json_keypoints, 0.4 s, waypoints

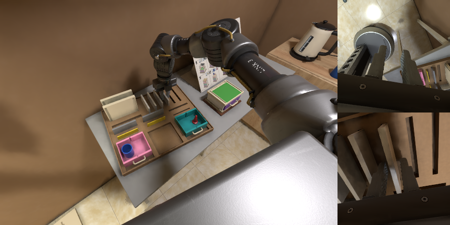R 641 -252 46, 1 0 -100, 6 -100 0, 23. L 399 385 348, 0 0 -100, 87 -50 0, 26. Base. Camera 118 -31 642, 55 -26 -79, -42 -91 0
{"right": {"points": [640.1, -252.1, 166.4, 639.4, -230.2, 46.5, 642.1, -273.1, 46.4]}, "left": {"points": [399.3, 385.2, 467.6, 419.3, 373.5, 347.6, 379.6, 396.3, 347.5]}, "base": [0.0, 0.0, 0.000]}

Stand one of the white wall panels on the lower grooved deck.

{"right": {"points": [640.3, -252.0, 166.2, 640.3, -240.1, 46.3, 641.7, -263.1, 46.2]}, "left": {"points": [399.1, 384.8, 467.7, 419.1, 373.1, 347.8, 379.4, 395.9, 347.7]}}
